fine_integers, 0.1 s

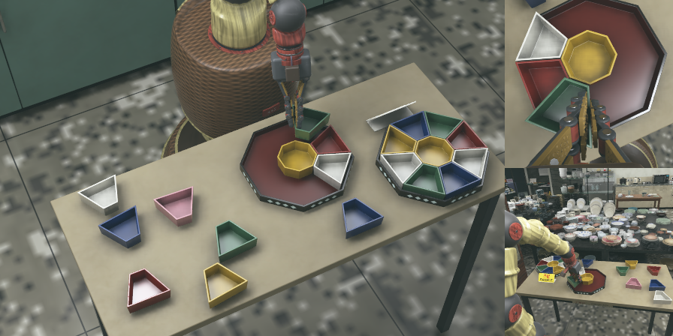R 481 -128 873, 32 -12 -94, -50 -86 -6, 3. Camera 1572 -971 2439, -51 34 -79, 56 83 -1
48141,-12813,87329,29527,-8075,5355,296

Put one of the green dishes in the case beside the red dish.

48319,-12836,86784,29573,-7947,5345,0
